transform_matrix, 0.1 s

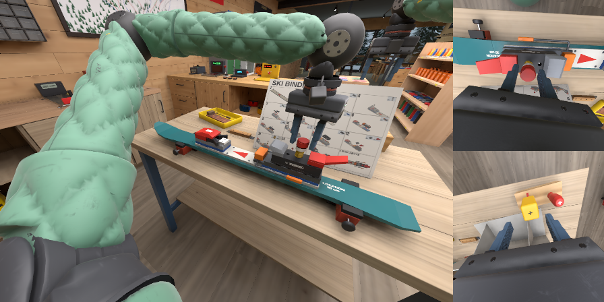R 976 -87 1139, 0 0 -100, 5 -100 0, 68. L 537 67 1024, -1 0 -100, 18 98 0, 39. Base. Camera 138 49 1223, 70 45 -55, 54 -84 0
right matrix: 0.999 0.053 0.000 0.976 0.053 -0.999 -0.001 -0.087 0.000 0.001 -1.000 1.139; gripper: 0.068
left matrix: -0.983 0.181 -0.006 0.537 0.181 0.983 -0.002 0.067 0.006 -0.004 -1.000 1.024; gripper: 0.039
base: 0.000 0.000 0.000

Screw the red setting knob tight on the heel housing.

left matrix: -0.956 -0.295 0.000 0.537 -0.295 0.956 0.001 0.066 -0.001 0.001 -1.000 1.025
